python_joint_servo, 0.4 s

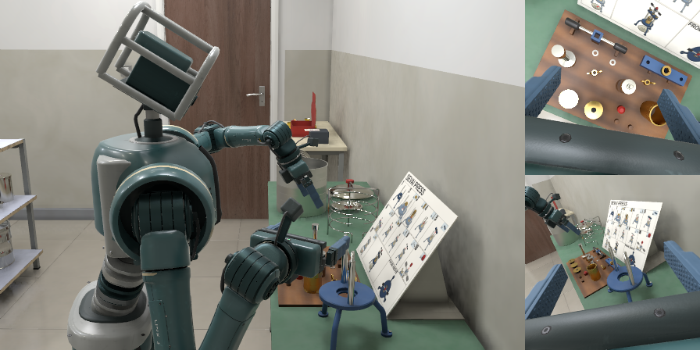R joints 2 22 57 139 -67 93 -21, 301 -279 324, 60 80 -7, 80 -61 -3, 110. L joints 86 70 -75 129 -109 85 62, 444 277 217, 48 2 -88, 7 -100 2, 110. Torso joints 364. Base. Camera 88 -1098 655, 15 96 -26, 99 -15 0
right.servo_j([0.033, 0.380, 0.997, 2.433, -1.178, 1.620, -0.373])
right.gripper.move(0.110)
left.servo_j([1.499, 1.230, -1.310, 2.244, -1.903, 1.484, 1.081])
left.gripper.move(0.110)
torso.move(0.364)
base.move(0.000, 0.000, 0.000)

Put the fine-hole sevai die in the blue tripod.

right.servo_j([0.031, 0.376, 0.997, 2.433, -1.179, 1.621, -0.377])
left.servo_j([1.520, 1.265, -1.371, 2.232, -1.886, 1.520, 1.140])
torso.move(0.365)
